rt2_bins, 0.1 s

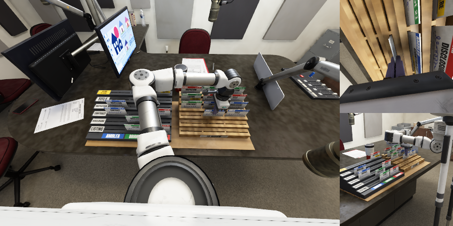R 658 -244 119, 1 -1 -100, 100 1 1, 1. Base. Head 2 52. Camera 245 2 633, 61 2 -79, 3 -100 0

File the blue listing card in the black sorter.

0 128 128 137 128 128 128 255 128 128 128 128 128
